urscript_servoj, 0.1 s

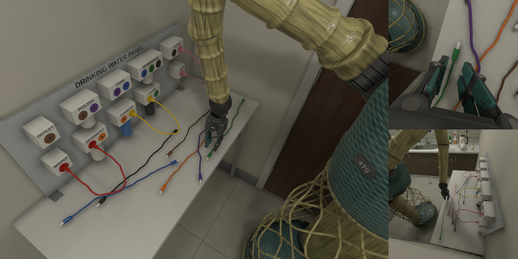R joints 120 10 -23 133 -55 22 -17, 433 -414 64, 4 4 -100, 76 -65 0, 29. Torso joints 781. Base. Camera 683 231 867, -17 -67 -72, -98 20 4
servoj([2.0956, 0.1754, -0.4094, 2.3159, -0.9655, 0.3912, -0.2928])
rq_move(188)
set_torso([0.781])
set_base([0.000, 0.000, 0.0000])

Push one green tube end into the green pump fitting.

servoj([2.0774, 0.1719, -0.4069, 2.3074, -0.9575, 0.4008, -0.2981])
